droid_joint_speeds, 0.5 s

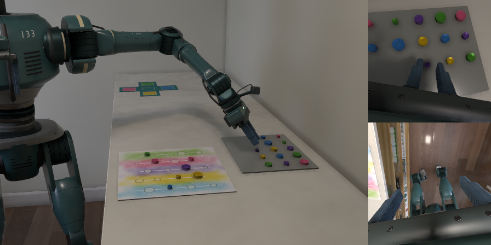R joints 113 28 -85 112 -65 96 -94, 347 -60 281, 0 0 -100, 0 -100 0, 110. L joints 95 98 -116 93 -125 49 63, 380 671 47, 37 44 -82, 76 -64 0, 26. Torso joints 418. Base. Camera 1334 -53 510, -85 42 -33, 45 90 0

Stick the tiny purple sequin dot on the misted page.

[0.00, 0.00, 0.00, 0.00, 0.00, 0.00, 0.00, 0.00, -0.01, -0.02, -0.01, -0.08, 0.05, -0.06, -0.06, 0.76, 0.000, 0.000, 0.000, 0.000]
